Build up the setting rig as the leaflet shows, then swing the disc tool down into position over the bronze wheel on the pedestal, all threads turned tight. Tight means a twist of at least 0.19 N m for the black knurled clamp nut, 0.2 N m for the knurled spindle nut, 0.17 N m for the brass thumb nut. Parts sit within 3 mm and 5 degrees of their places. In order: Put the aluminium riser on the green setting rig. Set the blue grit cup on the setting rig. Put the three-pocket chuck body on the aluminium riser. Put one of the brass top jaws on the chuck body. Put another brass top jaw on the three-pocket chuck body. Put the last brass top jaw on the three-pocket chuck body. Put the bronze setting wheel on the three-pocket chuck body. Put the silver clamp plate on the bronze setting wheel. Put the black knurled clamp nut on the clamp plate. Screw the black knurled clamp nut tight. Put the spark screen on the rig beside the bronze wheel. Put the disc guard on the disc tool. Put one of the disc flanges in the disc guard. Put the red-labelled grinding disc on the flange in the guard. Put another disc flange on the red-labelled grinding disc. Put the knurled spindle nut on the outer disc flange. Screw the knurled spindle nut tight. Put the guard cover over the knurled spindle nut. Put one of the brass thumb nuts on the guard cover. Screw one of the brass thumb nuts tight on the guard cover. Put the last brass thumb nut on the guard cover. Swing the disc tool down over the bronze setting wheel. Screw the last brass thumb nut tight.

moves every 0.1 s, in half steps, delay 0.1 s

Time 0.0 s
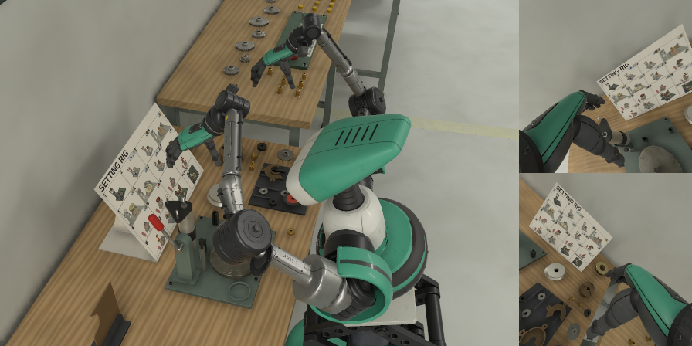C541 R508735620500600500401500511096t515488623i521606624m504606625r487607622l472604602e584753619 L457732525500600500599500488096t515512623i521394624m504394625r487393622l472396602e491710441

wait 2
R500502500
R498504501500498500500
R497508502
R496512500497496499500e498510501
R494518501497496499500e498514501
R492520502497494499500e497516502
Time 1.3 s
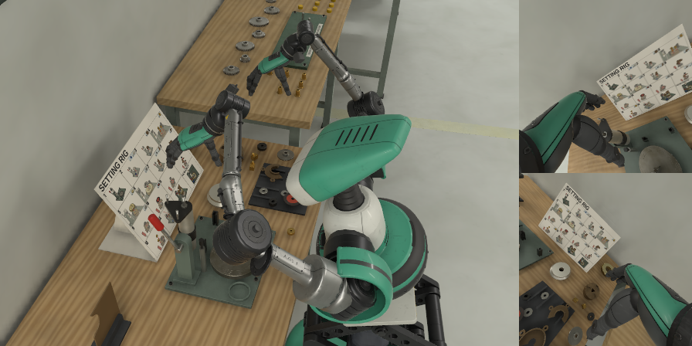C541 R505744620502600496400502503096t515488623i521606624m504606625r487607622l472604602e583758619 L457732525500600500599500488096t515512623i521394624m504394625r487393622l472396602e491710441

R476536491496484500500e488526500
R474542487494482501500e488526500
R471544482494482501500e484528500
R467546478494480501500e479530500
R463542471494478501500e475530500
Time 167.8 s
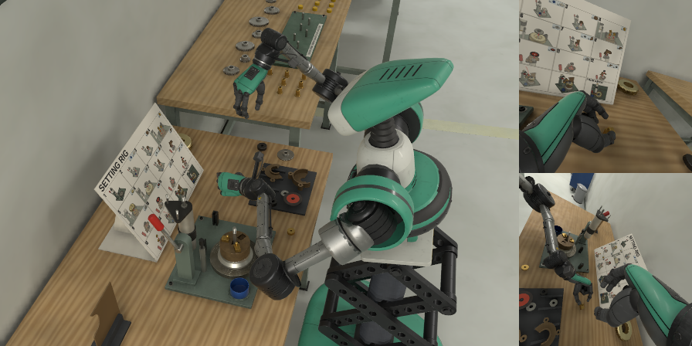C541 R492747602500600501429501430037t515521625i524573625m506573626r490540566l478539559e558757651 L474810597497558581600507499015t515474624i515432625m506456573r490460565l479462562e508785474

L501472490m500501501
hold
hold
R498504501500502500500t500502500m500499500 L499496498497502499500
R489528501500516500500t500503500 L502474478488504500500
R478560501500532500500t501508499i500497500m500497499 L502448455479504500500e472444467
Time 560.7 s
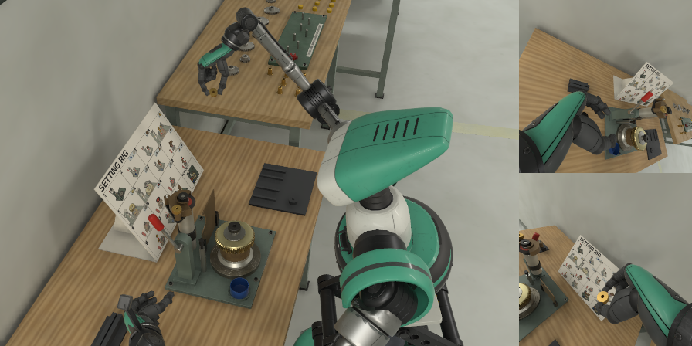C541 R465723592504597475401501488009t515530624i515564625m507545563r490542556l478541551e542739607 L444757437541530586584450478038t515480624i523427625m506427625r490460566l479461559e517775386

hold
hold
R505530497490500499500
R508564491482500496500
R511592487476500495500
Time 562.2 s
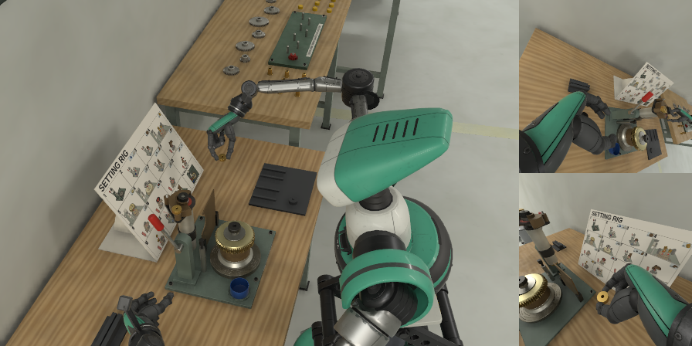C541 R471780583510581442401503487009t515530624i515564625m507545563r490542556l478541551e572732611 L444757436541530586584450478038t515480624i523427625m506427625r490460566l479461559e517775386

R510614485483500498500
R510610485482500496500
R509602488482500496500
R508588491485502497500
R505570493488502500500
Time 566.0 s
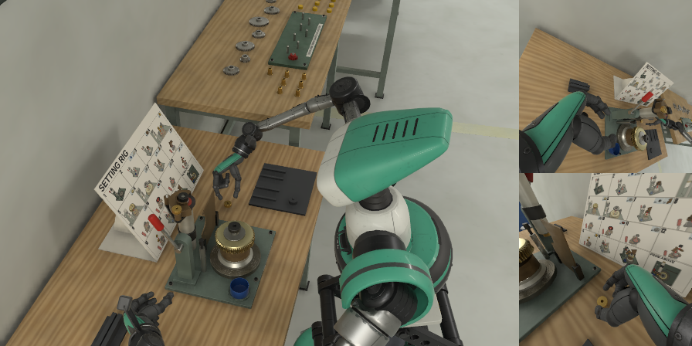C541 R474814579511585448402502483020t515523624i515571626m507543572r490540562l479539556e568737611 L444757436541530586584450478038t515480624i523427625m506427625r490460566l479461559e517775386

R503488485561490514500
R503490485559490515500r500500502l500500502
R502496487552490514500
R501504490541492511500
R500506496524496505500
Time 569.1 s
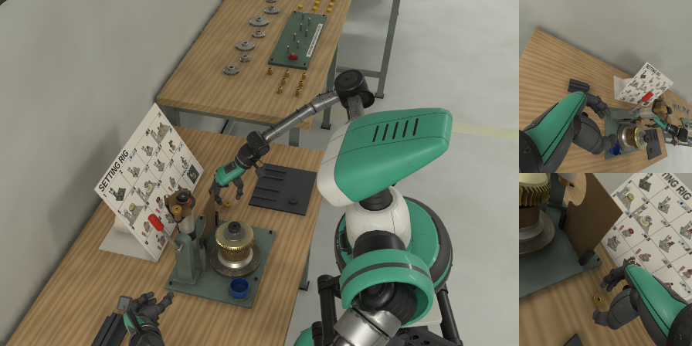C541 R474816577500600501404501473042t515515624i524572625m506572625r490540566l479539559e569733611 L444757436541530586584450478038t515480624i523427625m506427625r490460566l479461559e517775386

R500504500t500502500m500501500r500500501l500500501
R500504500t500506499i500498499m500497499r500501499l500500499
R500504500t500502500i500501500m500501500r500501500l500500501
R501504502m500501500
R500504500l500500501
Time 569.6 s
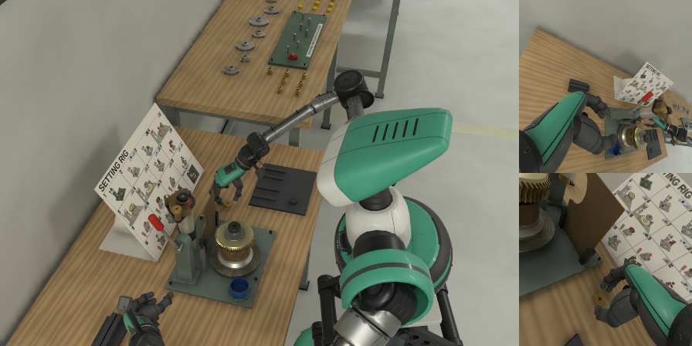C541 R474817577500600501404500473036t515521624i524572625m506572625r490541566l479539559e569734611 L444757436541530586584450478038t515480624i523427625m506427625r490460566l479461559e517775386

R502504499
R500506500
R500516500
R500524500
R502518499
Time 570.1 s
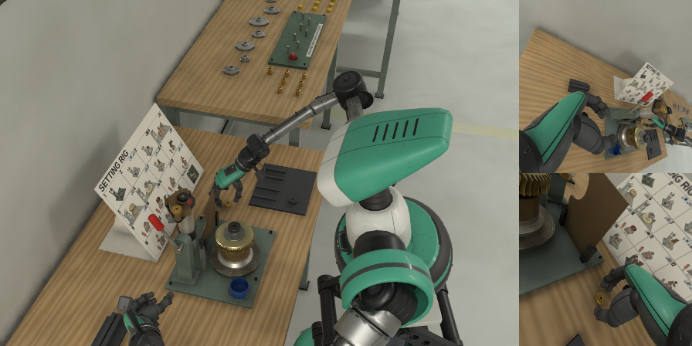C541 R474820577500600501404501473038t515520624i524573625m506573625r490541566l479539560e567735611 L444757436541530586584450478038t515480624i523427625m506427625r490460566l479461559e517775386

hold
hold
Rt500503500i500498500m500498500
Rt500509500i500492500m500492500
R500500500t500512500i500488500m500489500
Rt500505500i500494500m500495500
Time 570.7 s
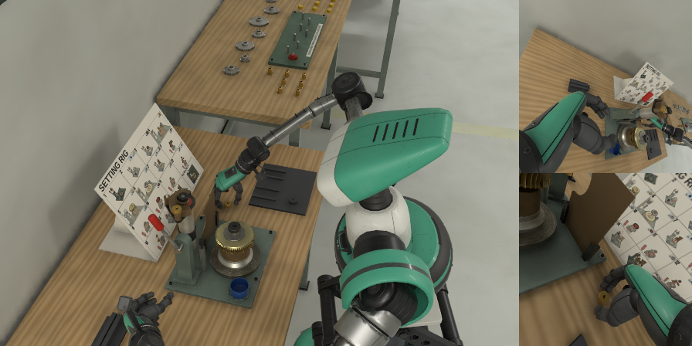C541 R474821577500600501404501473028t515526624i524569625m506569625r490541566l479539560e567736611 L444757436541530586584450478038t515480624i523427625m506427625r490460566l479461559e517775386

Rt500505499m500498500r500500499l500500499
Rt501508498i499498499m500497499r500500497l500500497
Rt501511497i499496498m500496498l501500497
Rr500500497
R500498500t500510497i500494499m500494498r500500497l501501497
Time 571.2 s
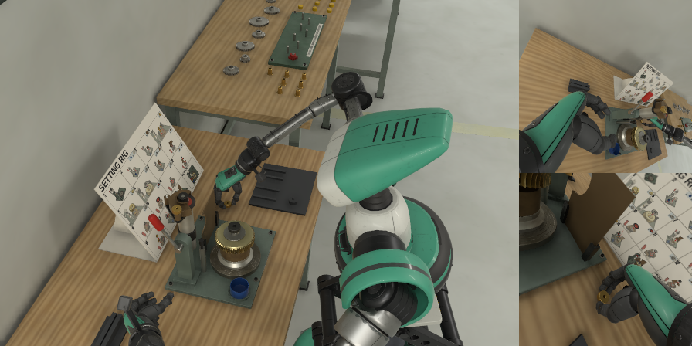C541 R474821577500600501404501473018t515531624i523564625m506565625r490541563l479539557e567736611 L444757436541530586584450478038t515480624i523427625m506426625r490460566l479461559e517775386

R500492500
R500482500r500500497l500500498
R500472500r500500497l500500498
R502470499
R502478499r500501497l500501498
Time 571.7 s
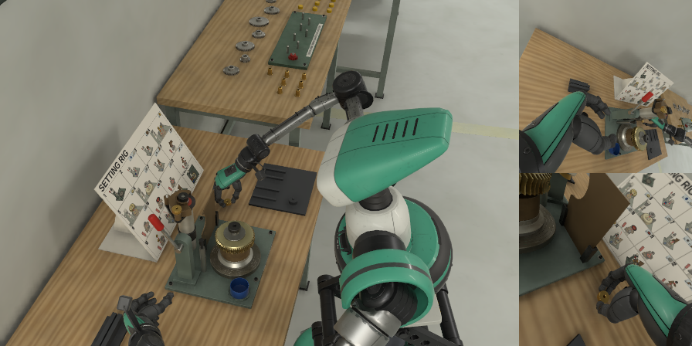C541 R474818577500600501404500473018t515531624i524563625m506565625r490541560l479540554e568734611 L444757436541530586584450478038t515480624i523427625m506426625r490460566l479461559e517775386

hold
hold
Rt501510497r499501499l500501499
hold
R497480499498498501500e507502501 L496492516t500499500m500501500
R491448496500494500500 L487480546
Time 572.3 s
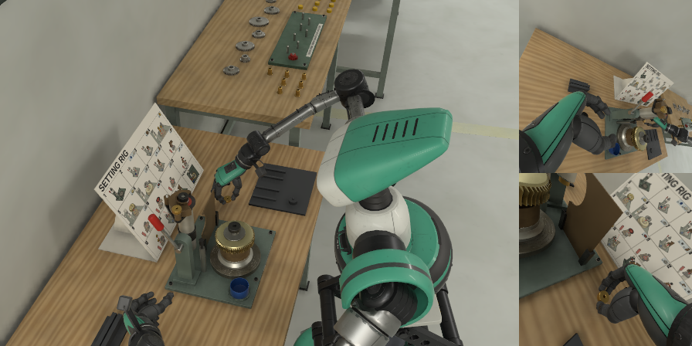C541 R474815577500600501404501473018t515531624i524563625m506565625r490542557l478541552e569733611 L444757436541530586584450478038t515480624i523427625m506427625r490460566l479461559e517775386

R478416490501484502500 L477476580
R467404482500472500500 L469484603
R452400472500464500500 L464494615500498500500
R444402463500458500500 L463500620
R442406455500456500500 L463502618
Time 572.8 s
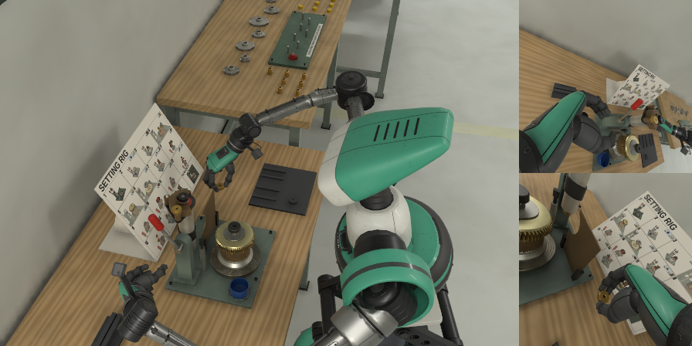C541 R466794572500600501411500454018t515531624i524563625m506565625r490542556l478542551e564739611 L437753459541530586584450478036t515479624i523427625m506427625r490460566l479461559e507772399

R439410450500454500500 L466504614
R438414443500452500500 L471508599
R439418438500450500500 L476514583
R444420433500450500500 L483514556
R450422427500448500500 L492508526
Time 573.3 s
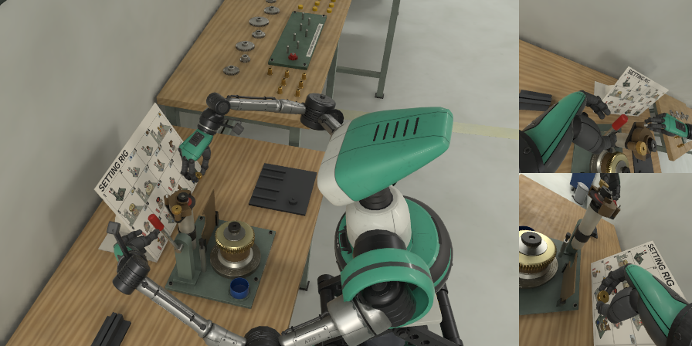C541 R452774560500600500434500425018t515531624i524563625m506565625r490542556l478542551e540752605 L429755483541530586583450478036t515479624i523427625m506427625r490460566l479461559e502769411

R455422420501446502500
R459424415501444502500 L501498497
R464426412501444502500
R472430410500442500500
R480432408500440500500
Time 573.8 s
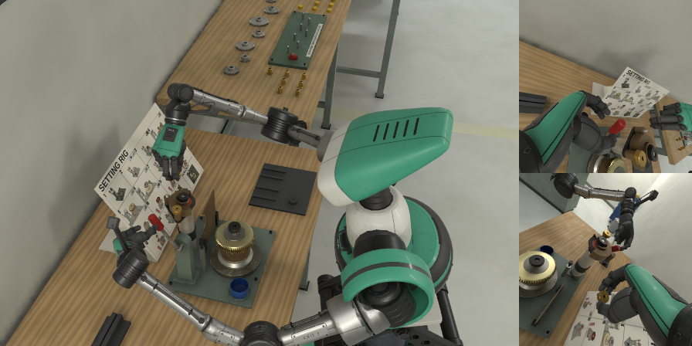C541 R440755540500600500476500403018t515531624i524563625m506565625r490542556l478542551e511748584 L428756486541530586584450478036t515479624i523427625m506427625r490460566l479461559e501769414

R489436407501440502500
R499446413501444502500
R507462427503448501500
R508476449502462499500t502509498r500501499
R505488476500482500500
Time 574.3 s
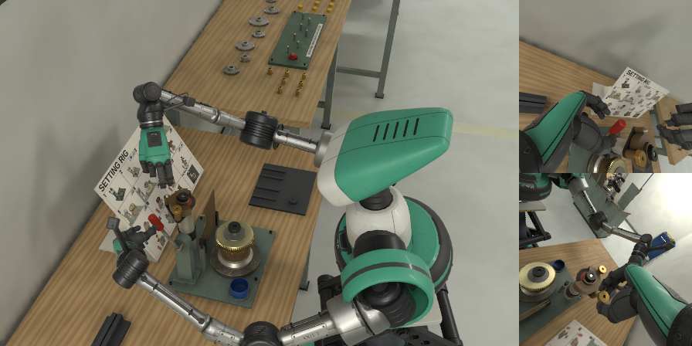C541 R438740516500600501530501405018t515531624i524563625m506565625r490542556l478542551e497730554 L428756486541530586584450478036t515479624i523427625m506427625r490460566l479461559e501769414

hold
hold
hold
hold
hold
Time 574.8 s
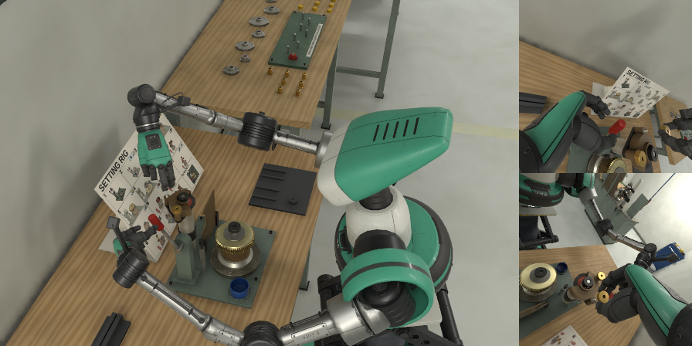C541 R438739515500600500534501406018t516531624i524563625m506564625r490543556l478542551e497729553 L428756486541530586584450478036t515479624i523427625m506427625r490460566l479461559e501769414

L506504515500498500500
R500500500 L512508530
L515510535
Rt500510497 L514508529
L512508525
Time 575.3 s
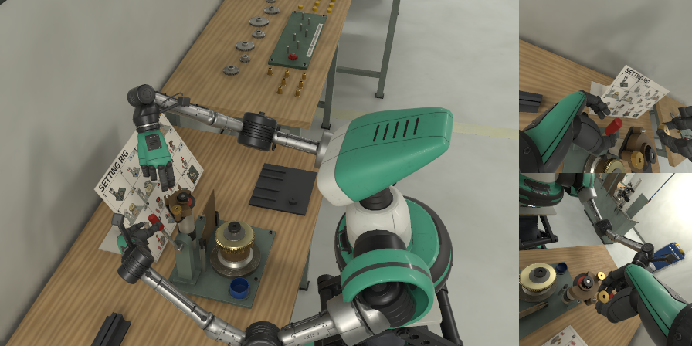C541 R438739515500600500534501406018t516531624i524563625m506564625r490543556l478542551e497729553 L430758490540530587584450479036t515479624i523427625m506427625r490460566l479461559e502771415

L513506523501500502500
L509504516
hold
hold
Lt500497500i500503500m500502500
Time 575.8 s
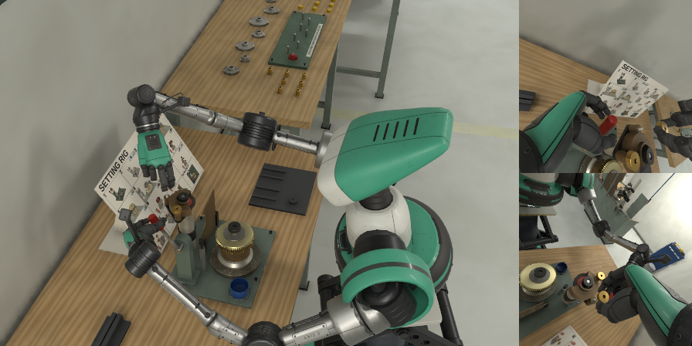C541 R438739515500600500534501406018t516531624i524563625m506564625r490543556l478542551e497729553 L432759495540530587584450479036t515479624i523427625m506427625r490460566l479461559e503773416

Lt500492500i500508500m500508500
Lt500488500i500512500m500511500
Lt500488500i500512500m500512500
Lt500497499i500502499m500501499
Lt501492497i499504498m500503498r500500498l500500499
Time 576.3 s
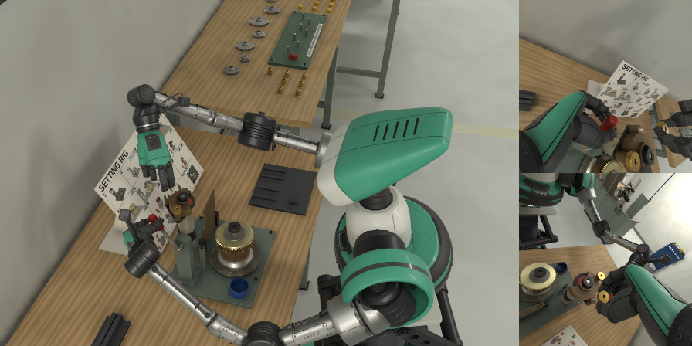C541 R438739515500600500534501406018t516531624i524563625m506564625r490543556l478542551e497729553 L432759495539530587584450479018t515470625i524437626m507437626r490460566l479461559e503773416

Lt502482493i499507496m499506496r500500497l501500497
Lt502478492i499511496m499509496
Rt499509497 Lm499509496r500500497l501499497
L497500499501500497500i498512496m500511496r500500497l501500497
L497502499500500496500l500500498
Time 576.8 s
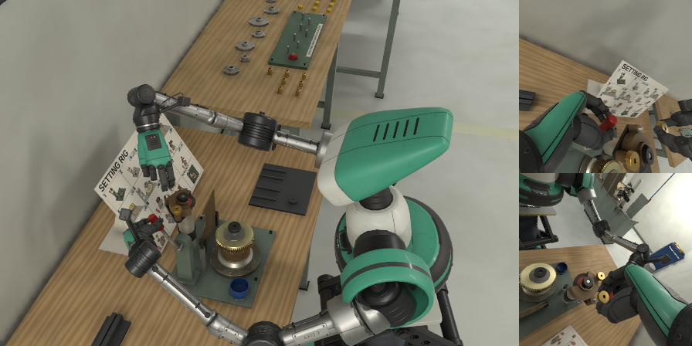C541 R438739515500600500534501406018t515531624i524563625m506564625r490543556l478542551e497729553 L432759495540530587584450479016t515468624i524437625m506437624r490460562l479460556e503773416

L497502499t503479492r500500497l500500498
Li499511497m499509496l500500498
hold
Lt503478492r500499498l500499498
hold
R500506500
R499520498 Lm500509497r499499499l500499499
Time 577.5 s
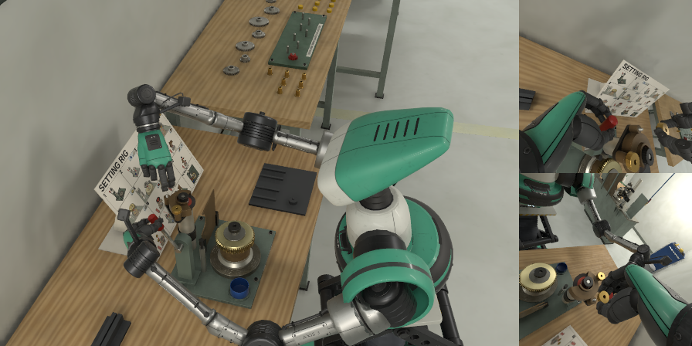C541 R438739515499600501534501406018t515530624i524563625m506564625r490543556l478542551e497729553 L432759495540529587583449479016t515469624i524438625m506438624r491459557l479460552e502773417

R499528498
R499524498t501510498
R500514500 Lr500499499l500499500
hold
hold
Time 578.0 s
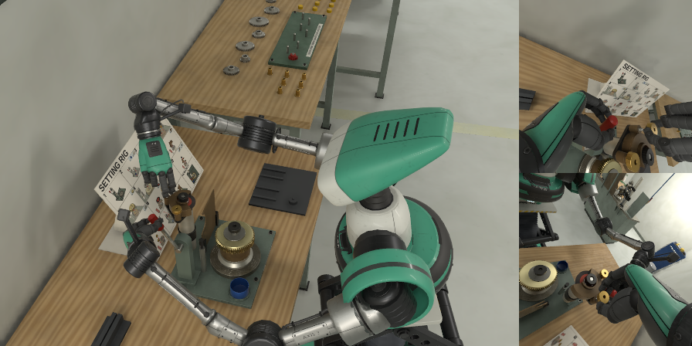C541 R438744515499600501534501406018t515530624i524563625m506564625r490543556l478542551e497733555 L432759495540529587583449479016t515469624i524438625m506438625r490458556l478458551e502773416

hold
hold
hold
R498500501
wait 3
R501500497
R501502497502498499500
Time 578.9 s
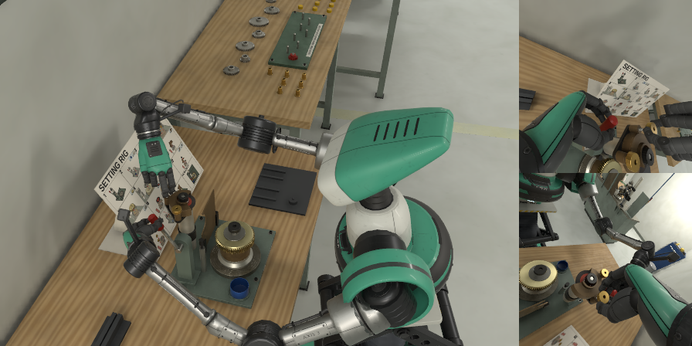C541 R438744515500600501534501406018t515530624i524563625m506564625r490543556l478542551e497733555 L432759495540529587583449479016t515469624i524438625m506438625r490457556l478458551e502773416

R501502497e502492503
R501502497e501492506
R501506497e503498510
R501510497e503504510
R500510500t502510497i498495498
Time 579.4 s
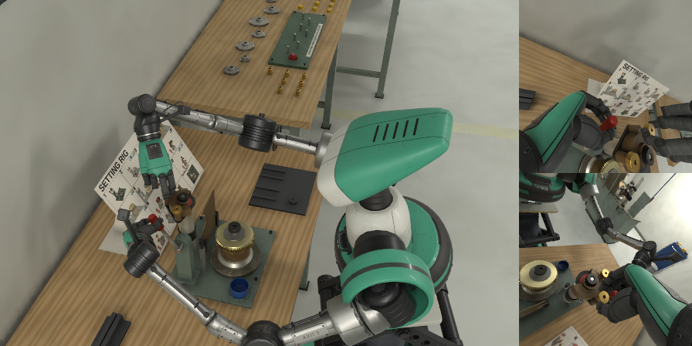C541 R438746514500600501535501406018t515530624i524563625m506564625r490543556l478542551e497733556 L432759495540529587583449479016t515469624i524438625m506438625r490457556l478458551e502773416

hold
hold
hold
R500504500t501511497m500494498
R500506500500506500500t501512497i500494498
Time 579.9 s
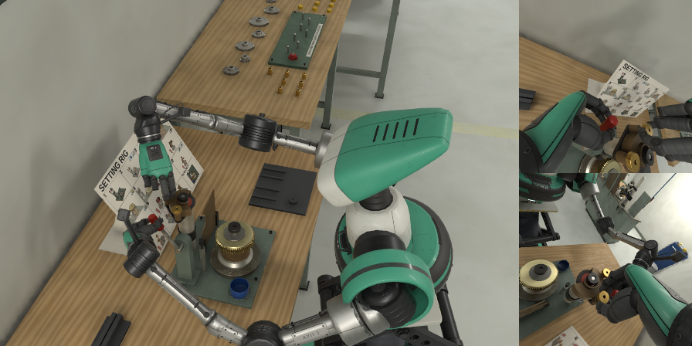C541 R438747514500600501535501406018t516531624i523563625m506564625r490543556l478542551e497733557 L432759495540529587583449479016t515469624i524438625m506438625r490457556l478458551e502773416

R499504498500544500500
R499500498502586499500
R500498500501612502500t501513496e540536599
R500498500499616503500m499494497
R501498497498616501500
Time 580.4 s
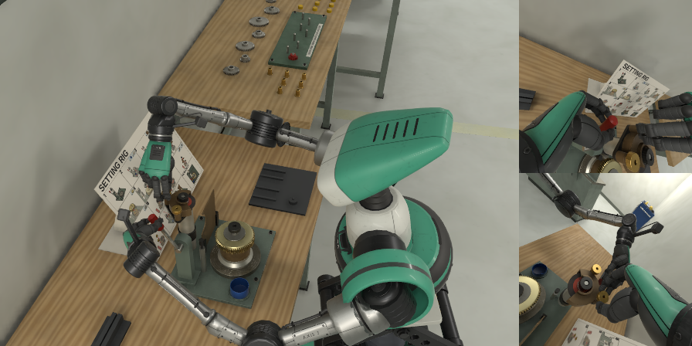C541 R438748514500600503467503406018t516531624i524563625m506564625r490543556l478542551e504741574 L432759495540529587583449479016t515469624i524438625m506438625r490457556l478458551e502773416

R499498498498616501500
R499498498498618501500
R499496498499618503500e508474509
R499496498500616500500
R499498498500616500500
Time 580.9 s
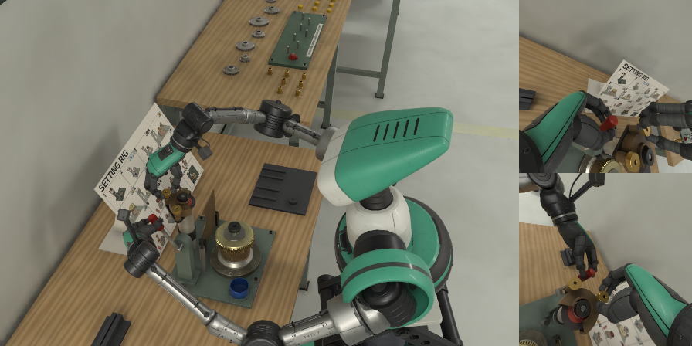C541 R438748514500600502405501468017t516531624i524563625m506564624r490543556l478542551e508739581 L432759495540529587583449479016t515469624i524438625m506438625r490457556l478458551e502773416

R499498498500618500500
R499498498501618502500e468448431
R499498498502616499500e480416429
R499498498502616499500e488400417
R499498498502618499500e502388402 Le500498500
